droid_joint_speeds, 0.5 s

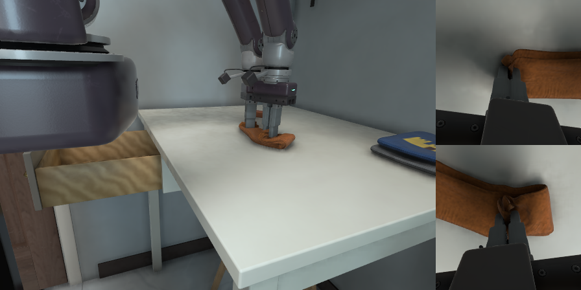R joints -30 50 16 72 0 41 6, 483 59 810, 0 0 -100, 42 -91 0, 7. L joints 3 46 19 82 7 35 -28, 504 196 795, -3 -7 -100, -33 -94 8, 4. Torso joints 658. Base. Camera 107 -453 975, 39 86 -32, 91 -40 3

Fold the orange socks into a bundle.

[-0.01, -0.09, -0.03, 0.03, 0.00, 0.09, 0.02, 0.68, 0.00, 0.00, 0.00, 0.00, 0.00, 0.00, 0.00, 1.00, 0.000, 0.000, 0.000, 0.000]
